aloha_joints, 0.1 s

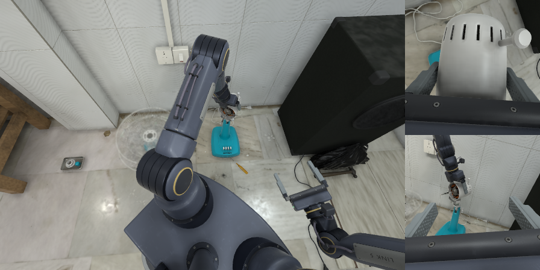R joints 31 59 2 134 102 70 -43, 377 -71 553, 55 83 -7, 81 -51 30, 110. L joints 12 65 -22 80 66 19 -66, 594 335 365, 42 -15 -90, 21 -94 25, 96. Torso joints 175. Camera 21 43 1170, 36 32 -88, 66 -75 0
[0.211, 1.133, -0.381, 1.402, 1.145, 0.335, -1.148, 0.87, 0.537, 1.023, 0.038, 2.344, 1.774, 1.216, -0.750, 1.00, 0.175]

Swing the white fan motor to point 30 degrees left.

[0.207, 1.133, -0.386, 1.401, 1.142, 0.337, -1.141, 1.00, 0.537, 1.022, 0.039, 2.344, 1.774, 1.216, -0.750, 1.00, 0.174]
